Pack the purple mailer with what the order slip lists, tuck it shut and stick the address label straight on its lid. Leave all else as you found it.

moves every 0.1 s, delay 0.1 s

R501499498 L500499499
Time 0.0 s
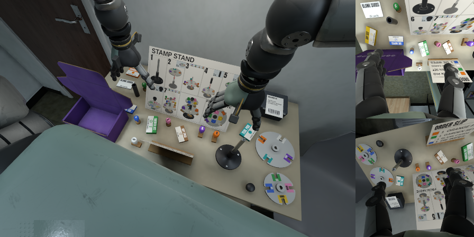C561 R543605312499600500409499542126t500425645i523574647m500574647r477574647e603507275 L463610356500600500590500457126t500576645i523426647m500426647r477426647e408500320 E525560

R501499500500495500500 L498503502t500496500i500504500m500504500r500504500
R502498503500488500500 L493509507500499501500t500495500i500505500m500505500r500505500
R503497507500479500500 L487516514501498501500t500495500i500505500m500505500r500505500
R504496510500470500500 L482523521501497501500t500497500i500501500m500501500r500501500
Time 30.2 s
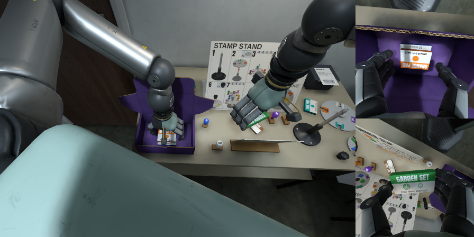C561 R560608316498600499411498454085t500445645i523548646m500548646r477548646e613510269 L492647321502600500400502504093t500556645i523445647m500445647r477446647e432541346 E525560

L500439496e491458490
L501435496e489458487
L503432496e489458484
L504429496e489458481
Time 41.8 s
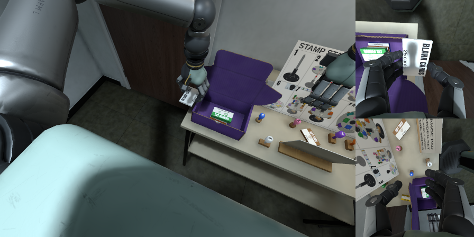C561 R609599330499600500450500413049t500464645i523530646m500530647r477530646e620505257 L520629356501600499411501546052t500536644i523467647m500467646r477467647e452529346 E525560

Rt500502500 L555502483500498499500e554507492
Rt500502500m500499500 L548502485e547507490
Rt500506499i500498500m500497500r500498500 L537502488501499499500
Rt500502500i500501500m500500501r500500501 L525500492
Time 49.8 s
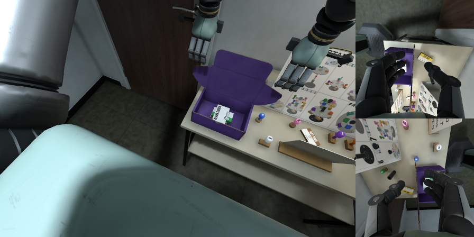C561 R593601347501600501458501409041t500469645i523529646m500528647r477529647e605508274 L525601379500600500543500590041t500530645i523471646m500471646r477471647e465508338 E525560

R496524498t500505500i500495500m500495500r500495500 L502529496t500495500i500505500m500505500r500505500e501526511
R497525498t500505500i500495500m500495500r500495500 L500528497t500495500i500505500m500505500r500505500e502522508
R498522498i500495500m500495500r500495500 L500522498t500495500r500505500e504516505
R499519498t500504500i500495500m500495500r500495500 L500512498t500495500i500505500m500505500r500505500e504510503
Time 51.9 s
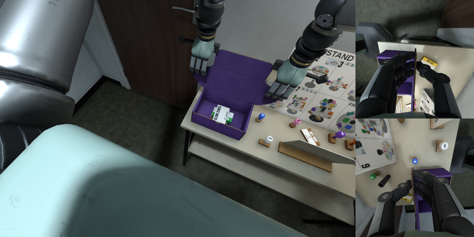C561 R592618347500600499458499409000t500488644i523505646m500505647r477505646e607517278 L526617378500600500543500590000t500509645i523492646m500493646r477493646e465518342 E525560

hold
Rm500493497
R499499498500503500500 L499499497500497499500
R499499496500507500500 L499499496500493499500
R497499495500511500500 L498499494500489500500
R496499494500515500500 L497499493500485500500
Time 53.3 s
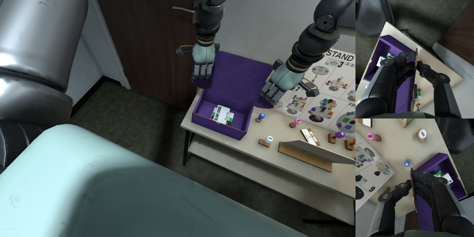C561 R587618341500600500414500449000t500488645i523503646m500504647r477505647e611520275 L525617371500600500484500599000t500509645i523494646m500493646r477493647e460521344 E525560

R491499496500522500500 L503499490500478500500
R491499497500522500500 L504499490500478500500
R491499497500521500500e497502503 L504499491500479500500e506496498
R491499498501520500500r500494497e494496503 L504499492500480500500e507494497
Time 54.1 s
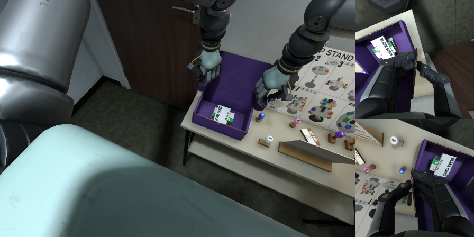C561 R580618340500600499400500509000t500488645i523504646m500504647r477505646e611521277 L528617364500600500430500571000t500509645i523494646m500493646r477493647e461522344 E525560

R490501496506519498500 L504501490505482497500e499497499
R490502495508517497500 L503502488506483496500e496496499
R490504493510514497500 L501504487508485495500e493500501
R490505491512511496500 L499505487510489493500
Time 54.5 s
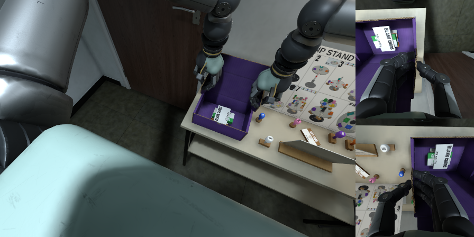C561 R576619339503600507407501536000t500488645i523504646m500504647r477505646e612523276 L530618360503600506413500549000t500510645i523493646m500493646r477493646e459521344 E525560

R492508490513507495500r500495498 L497507487512493492500
R493509489514503494500 L496509487514497492500
R493510488515501493500 L495510487515499493500
R494512488516500492500 L494512487516500493500
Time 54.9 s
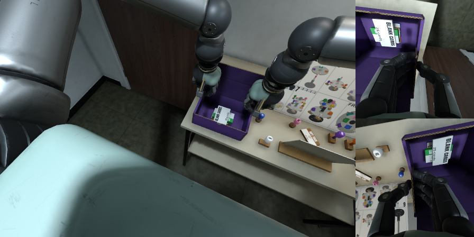C561 R573623336512596524412499547000t500488645i523504646m500504647r477504646e616524274 L529622356512596525408502538000t500509645i523493646m500493646r477493646e455523345 E525560

R494514489517499492500 L495514487516500492500
R495515489517499492500 L495515488516500492500
R495514490516500492500 L495514489516500492500e519511501
R496512493514500493500 L496513492514501493500
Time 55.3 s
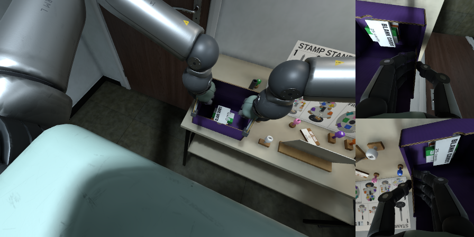C561 R571629331522585547412497547000t500488645i523505646m500504647r477504646e614528277 L527627352522585547407503538000t500509645i523493646m500493646r477493646e457527346 E525560

R496511494512500494500e476510520 L497512493512500494500
R497509496510500495500i500496498r500497499e474505519 L498509495510500495500
R497506497507500496500e478504515 L499507496507500497500
hold
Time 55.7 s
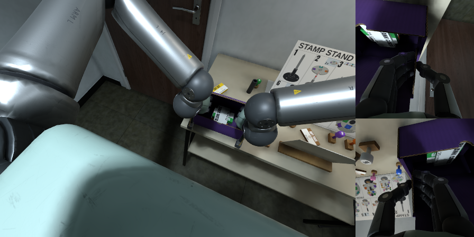C561 R569633329529573562411496546000t500488645i523505647m500504647r477504646e604532285 L526632349529573562408504539000t500509645i523493646m500493646r477493646e466532346 E525560

L500500498501500500500
L500499499
hold
hold
Lt500504499i500497500m500497500r500497500
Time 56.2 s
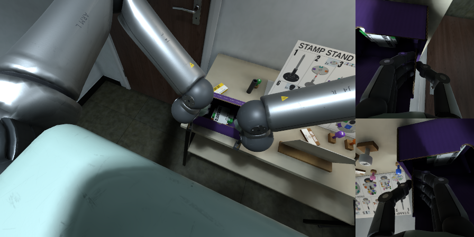C561 R569634328530571564411496546000t500488645i523505646m500504647r477504646e601533287 L526633349530571564408504539000t500509645i523493646m500493646r477494646e468534346 E525560

Lt500508502
Lt500510503
Lt500510503i500497500m500497500r500497500
Lt500510502i500496500m500497499r500496500
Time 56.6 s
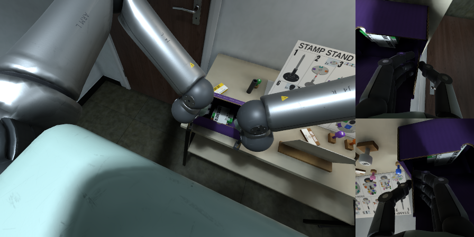C561 R569634329530571564411496546000t500488645i523505646m500504647r477504646e601533287 L526633349530571564408504539009t500517646i523491646m500491646r477491646e469534346 E525560

Lt500510502i500496501r500496501
Lt500510502i500495501m500497500r500495501
Lt500510501i500494501m500496501r500495501
Lt500509501i500495501m500495501
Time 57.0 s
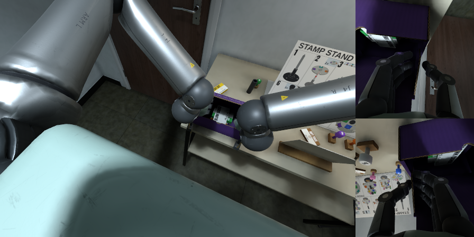C561 R569634329530571564411496546000t500488645i523505646m500504647r477504646e601533287 L526633349530571564408504539022t500527649i523486647m500488645r477487647e469534346 E525560

Lt500508500i500495501m500495501r500496501
Lt500508500i500495501m500496501r500496501
Lt500507499i500495500m500496500r500496500
L499498498t500514497i500490500m500492500r500491500
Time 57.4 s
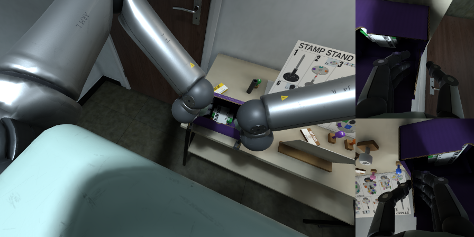C561 R569634329530571563411496546000t500488645i523504646m500504647r477505646e601533287 L526633349530571564408504539036t500536649i523480648m500483646r477482648e469534346 E525560

L497493491t500514497i500490500m500493500r500491500
L492486484t500515497i500489501r500490501e514485494
Rt500512494i500497499 L485482480499502502500t500511497i500489500r500490500e509477493
L477481481498505506500i500489500r500490500
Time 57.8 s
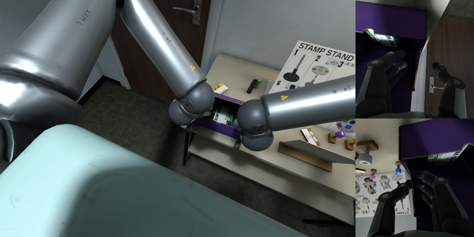C561 R569634329530571563411496546000t500488645i523504646m500504647r477505647e601532287 L524629345530571563408504539057t500550646i523469648m500476646r477472648e472531344 E525560

L471486495497508510500t500504499i500490499r500490499
L468491509496511513500i500490499r500490499
L467494515494513514500i500491499r500490499
L470488517492517516500r500490499
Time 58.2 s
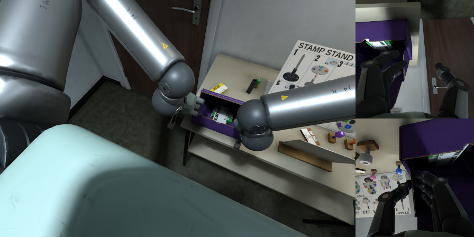C561 R569634329530571564411496546000t500488644i523504646m500504647r477505647e601533287 L511624344527579555415492552062t500555645i523457647m500475646r477461648e455523345 E525560

L476481517491521517500
L485472516489526518500
L500461513486530519500e481476485
L514452511484533520500e512467491
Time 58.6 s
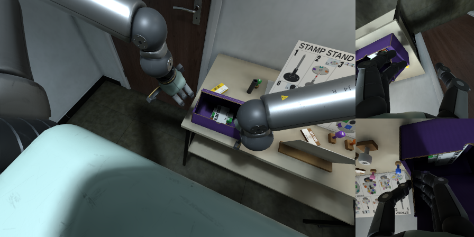C561 R569634329530571563411497546000t500488644i523504646m500504647r477505647e602533287 L503615351520592534441484579063t500556645i523453647m500475646r477453647e424520339 E525560

L522450508484534519500e536462494
L529454503483534517500e554462494
L539466494483532514500e569472496
Rt500511495i500498500r500495498 L548480484483530511500e577485497
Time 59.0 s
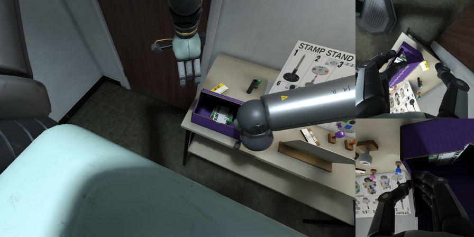C561 R569634329530571563411496546000t500489644i523504646m500504647r477506647e602533287 L513595353505600503490498599063t500556645i523453647m500475646r477452647e436504335 E525560

L554493477484526507500e578495495
L554501475485522504500
L553504475486521503500
L546508477488517502500
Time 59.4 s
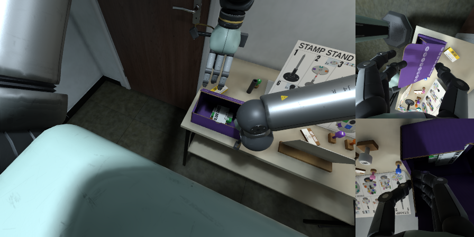C561 R569634329530571564411496546000t500489644i523504647m500504647r477506647e601533287 L535592344492598479527522594063t500556645i523453647m500475646r477452647e468500333 E525560

L533516483492511501500
L518522491496506500500
L506523495
R498500499500500500500 L501518498
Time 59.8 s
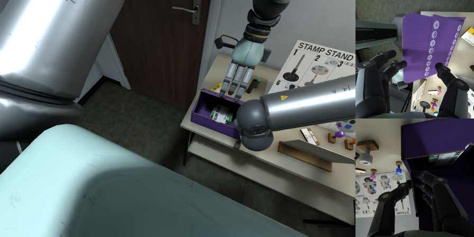C561 R569634329530571564411496546000t500489644i523504647m500504647r477506647e600532287 L548599338486595471540532586063t500556645i523453647m500475646r477452647e489507329 E525560

R499500499 L500508499
L499502499501500500500
hold
hold
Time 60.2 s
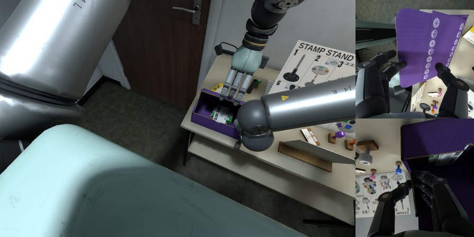C561 R569634329530571564411496546000t500489644i523504647m500504647r477506647e601532286 L548603337487595471540532586063t500556645i523453647m500475646r477452647e490510330 E525560

hold
hold
L499499500
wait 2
Rt500509496m500494498
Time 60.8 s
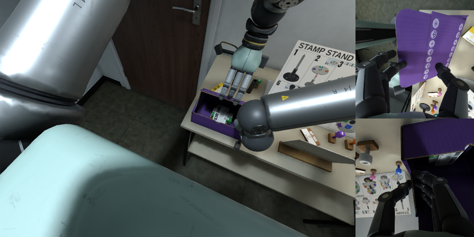C561 R569634329530571564411496546000t500489644i523504647m500504647r477506647e601533286 L548603338487595471540532586063t500556645i523453647m500475646r477452647e490509330 E525560

Rt500504498i500499499m500497499r500498499e499498500
Rt500499500i500501500m500501500r500501500e496494501
R499499499
Ri500502500m500501500r500501500
Rt500499500m500501500r500501500
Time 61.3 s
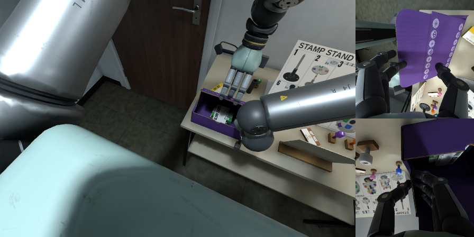C561 R569634328530571564411497546001t500487645i523504646m500505647r477507647e600531287 L548603338487595471540532586063t500556645i523453647m500475646r477452647e490509330 E525560

Rt500498500i500503500m500503500r500503500
Rt500494500i500507501m500507500r500507500
Rt500489500i500513501m500513500r500511500
Rt500487500i500515500m500514500r500513500 Lm500500501
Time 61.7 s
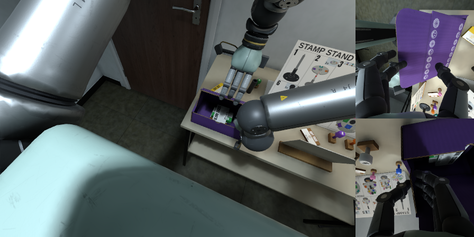C561 R569634328530571564411496546006t500485645i523508647m500508647r477510647e600531287 L548603338487595471540532586062t500556645i523453647m500475646r477452647e490509330 E525560

Rt500487500i500515500m500514500r500513500
Rt500488500i500513500m500513500r500512500
Rt500488500i500512500m500513500r500512500 Lm500500501
Rt500488500i500512500m500512500r500512500
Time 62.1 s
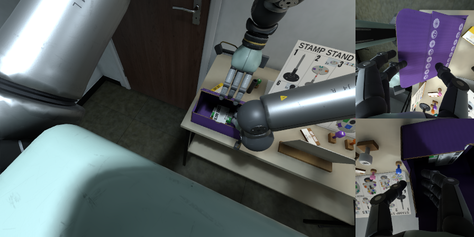C561 R569634328530571564411496546035t500471645i523524647m500524647r477524647e600531287 L548603338487595471540532586062t500556645i523453647m500476647r477452647e490509330 E525560

Rt500487500i500512500m500512500r500512500
Rt500487500i500512500m500512500r500512500 Lm500500499
Rt500487500i500512500m500512500r500512500 Lm500499498
Rt500487500i500512500m500512500r500512500
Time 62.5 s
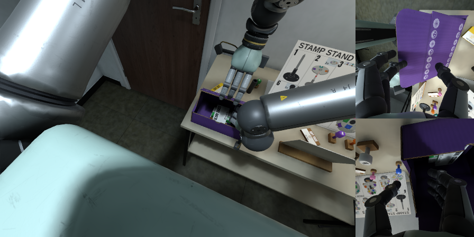C561 R569634328530571564411496546062t500458645i523538647m500538647r477538647e600531287 L548603338487595471540532586062t500556645i523453647m500476647r477452647e490509330 E525560

Rt500491499m500509499
Rt500496499 Lm500499501
Lm500499502
Rt500502500e499497500 Lm500500502
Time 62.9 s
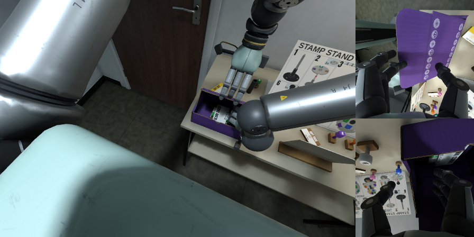C561 R569634328530571564411496546085t500447645i523549647m500549647r477549647e600531287 L548603338487595471540532586062t500556645i523453647m500476646r477452647e490509330 E525560

Re496494501 Lm500500502
R499499499
Lm500499501
R496494494500499500500 Lm500499500
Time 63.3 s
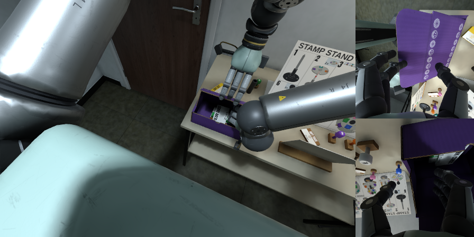C561 R569634328530571564411496546084t500448645i523549647m500550646r477549647e598529287 L548603338487595471540532586062t500556645i523453647m500476648r477452647e490509330 E525560

R492488488500498500500e490485501 Lm500498498
R492483480500497499500e479471502 Lm500496498
R496481472499497499500e481468499 Lm500495498
R513486472495494497500e517476483 Lm500498500
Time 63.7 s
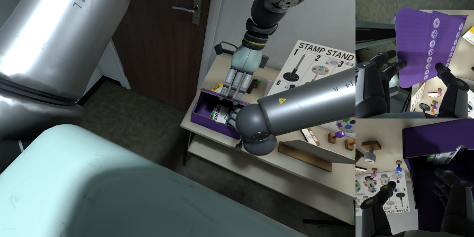C561 R567629324528571564410497543084t500449645i523549647m500550646r477549647e593522288 L548603337487595471540532586063t500556645i523453647m500475646r477452647e490509330 E525560

R532493477491489495500e561486459 Lm500501501
R539497486490487496500e580494441 Lm500503502
R532498499491485497500e570500438 Lm500506502
R523499508492484496500e548499448 Lm500506502
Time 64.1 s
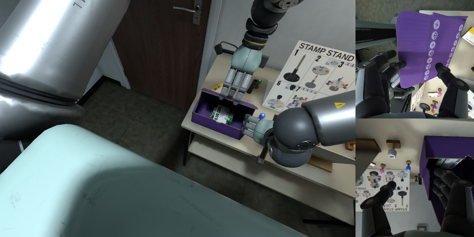C561 R578625315524576560405506530084t500449645i523549647m500550646r477549647e611514273 L548603338487595471540532586064t500556645i523453647m500474647r477452647e490509330 E525560

R519497513492484496500e533499457 Lm500505501
R518497522491481495500e525501465 Lm500500499
R519499537488474495500e514501479 Lm500496498
R520499552486468495500e502502498 Lm500494498
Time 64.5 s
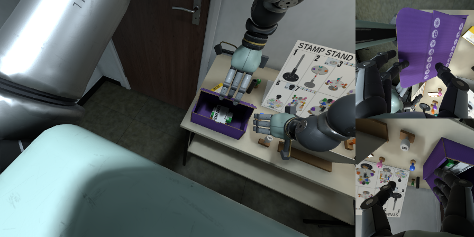C561 R587625321514582555401513505084t500449645i523549647m500550646r477549647e627514255 L548603338487595471540532586058t500556645i523453647m500480648r477452647e490509330 E525560

R519499559486465495500e488500519 Lm500494498
R511501561486463495500e475502538 Lm500493499
R497502561488465495500e464507550 Lm500492500
R482504557491468497500e457514554 Lm500496502
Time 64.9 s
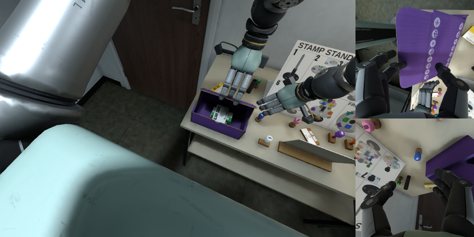C561 R594626346496592540414516453084t500449645i523549647m500550646r477549647e622514261 L548603338486595471540532586063t500556645i523453647m500475645r477452647e489510330 E525560

R468506551493472499500 Lm500501502
R460508543496477500500 Lm500506502
R456508540497480501500 Lm500506502
R456510537497481501500 Lm500506501
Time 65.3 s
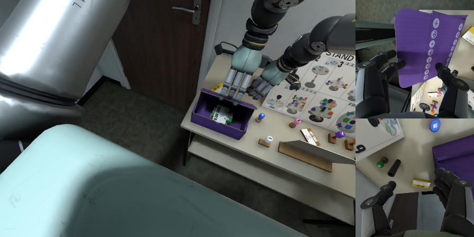C561 R582629368484596524442511419084t500449645i523549647m500550646r477549647e603521281 L548603337487595471540532586064t500556645i523453647m500474647r477452647e490509329 E525560

R460515531498483501500 Lm500505501
R468520521499487501500 Lm500502499
R481524507 Lm500498498
R492523495501499500500 Lm500494498
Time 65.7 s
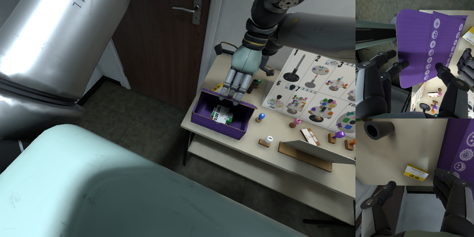C561 R565636381477596515465506407084t500449645i523549647m500550646r477549647e584536294 L548603337487595471540532586058t500556645i523453647m500480648r477452647e490509329 E525560

R497515489 Lm500493499
R497506489 Lm500492500
Lm500492501
R499500497500500500500 Lm500493502
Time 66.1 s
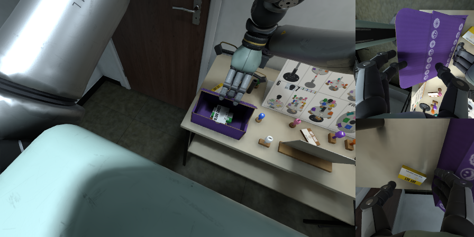C561 R562643378477596516466507406084t500449645i523549647m500550646r477549647e584539295 L548603337487595471540532586063t500556645i523453647m500475646r477452647e490509330 E525560

Lm500498502
Lm500503502
Lm500506502
Lm500508501
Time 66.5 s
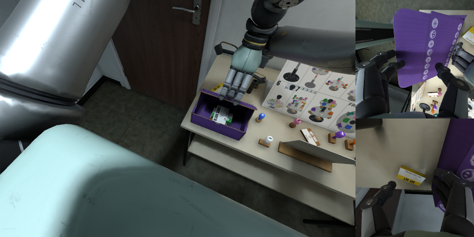C561 R562644378477596515466507406084t500449645i523549647m500550646r477549647e584539294 L548603337487595471540532586066t500556645i523452647m500472647r477452647e490509329 E525560

R500498498 Lm500509499
Lm500507497
Lm500500498
Lm500494498
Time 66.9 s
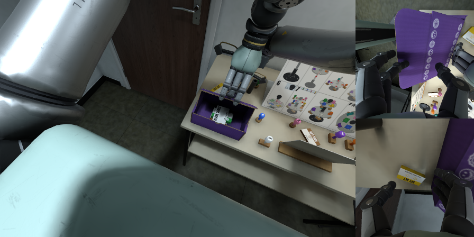C561 R562643378477596515466507406084t500449645i523549647m500550646r477549647e585538294 L548603337487595471540532586057t500556645i523452647m500481647r477452647e490509330 E525560

Lm500492500
Lm500490501
L496504494503499499500m500488502
L493511488507498497500m500488502
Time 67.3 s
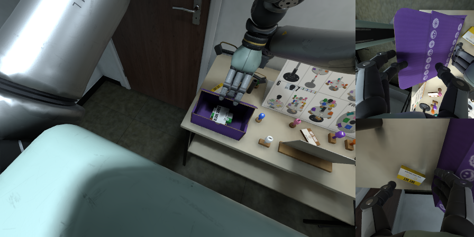C561 R562643378477596515466507406084t500449645i523549647m500550646r477549647e585538294 L548603337487595471540532586061t500556645i523452647m500477645r477452647e490509329 E525560

L493514486511498494500i500502499m500491502r500501500
L494513486516499492500i500503499m500495502r500503500
L495511489518500491500i500504499m500500502r500505499
L497510492519501491500i500506500m500505502r500507500
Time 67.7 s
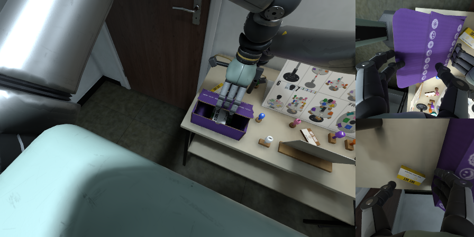C561 R562643378477596515466507406084t500449645i523549647m500550646r477549647e585538294 L546608333494599487540514591067t500556645i523451646m500471647r477450647e480510334 E525560

Ri500501499 L498510494520500491500i500508500m500507501r500509499e496494498
Ri500503499 L499510495521500491500i500509501m500509500r500511500e503493495
R499501497i500505499 L499509497521500490500i500503501m500501498r500503501e508495494
Ri500508499m500502500 L499507499520500490500i500503502m500498498r500504502
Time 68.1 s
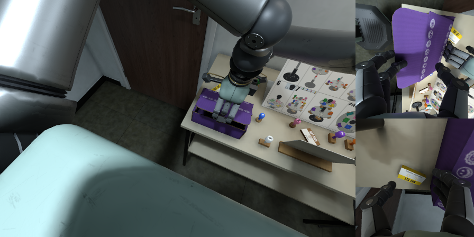C561 R563643379477596516466507406082t500449645i523544647m500548646r477549647e585538295 L545612330507598516540483590061t500556645i523451646m500477648r477451646e477507334 E525560

Ri500509499 L499507500519500490500i500504502m500494498
Ri500509499m500502500 L499507500519501489500m500493499r500505502
Ri500510499m500503500 L499508502517504486500i500508501m500490501r500508501
Ri500511498 L500508504513506484500i500510499m500487502r500512500
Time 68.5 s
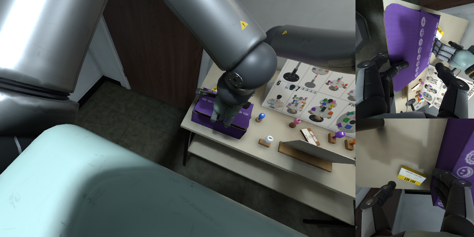C561 R563643379477596516466507406083t500448645i523545647m500549647r477549647e584538295 L545615330522588542535453581058t500556645i523450647m500480644r477449647e483506331 E525560

L500509508509508483500
Ri500513498m500504500 L501510511506511483500i500504499m500498502r500505499
Ri500515499r500501499 L502511513503511484500i500505499m500499502r500507499
Rm500506500r500502499 L502511515501509487500i500509500m500499502r500511500e429546532
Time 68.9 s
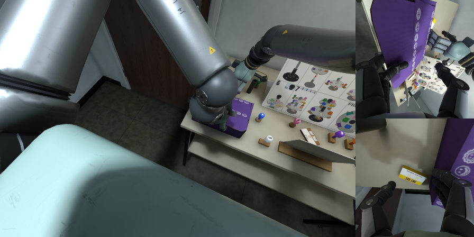C560 R563642380477596516466508406081t500448645i523545646m500547647r477548647e584539295 L545618330547575547532436570058t500556645i523449646m500480644r477446646e477512338 E525560

Ri500516498 L503508515497505496500i500512501m500494502r500514500e448532519
Ri500515498m500506500 L504504514491500506500i500509502m500487503e480506504
Ri500515498m500507499 L508503512486497513500i500506503e503489496
Rr500503500 L508505512484495516500e512488495
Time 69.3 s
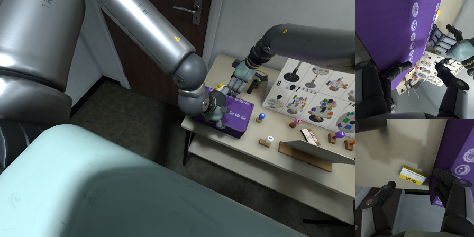C561 R564642379478596515466507406081t500448645i523547647m500548647r477548646e585538295 L546621333555575537532440573052t500556645i523451645m500486644r477448645e459521344 E525560

Ri500516498m500508499 L507505512483495517500
L506506511483496518500
Ri500516497r500502500 L505507508485497518500
Rm500507499r500501500 L504507506487498516500i500505500m500490502r500503502
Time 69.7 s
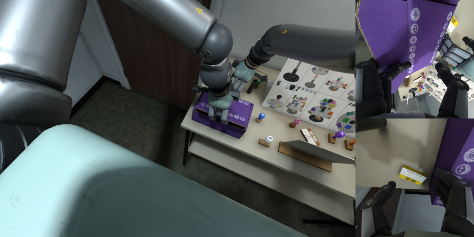C561 R563642379477596515466507406083t500448645i523549647m500550647r477550646e584539295 L547622336533593516539471587053t500556645i523448647m500485645r477449645e463517342 E525560

Rr500499500 L503505504492498511500i500509500m500486503r500505503
Rm500504499r500499500 L502502503497499505500i500511500
Ri500510498m500502500 Li500514501m500486503r500506503
Ri500509498m500501500 L500501501i500514500m500486503r500509502
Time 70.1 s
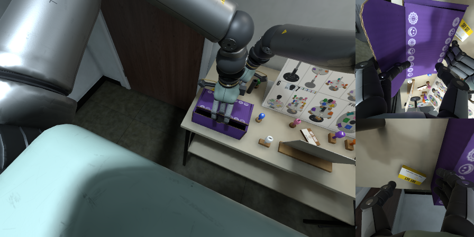C561 R563642379477596515466507406087t500449645i523554646m500554646r477550646e584538295 L548624337518598504540489591055t500556645i523447646m500483646r477446646e469518341 E525560

Rm500499500 Lt500502500i500507501m500488502r500502502
Ri500508498 Lt500496503i500499502m500490501r500498501
Ri500508499m500499500 Lt500497503i500490499r500488498
Ri500507499m500498500 Lt500498503i500486498r500486497
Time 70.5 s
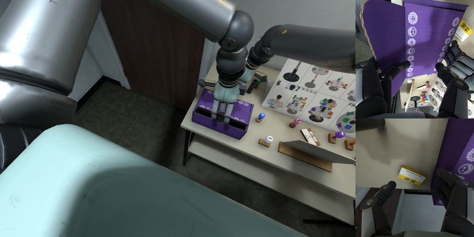C561 R563642379477596515466507406086t500449645i523553646m500553646r477550646e584538295 L548624337519598504540489591055t500555646i523445646m500482646r477442647e469518341 E525560

Lt500502502i500486497m500490501r500486496
Ri500504499m500497500 Lt500504501i500486496m500489501r500486495
Ri500503499 Lt500506500i500486495m500489501r500486494
Ri500502500 Lt500506500i500486494m500489501r500486494
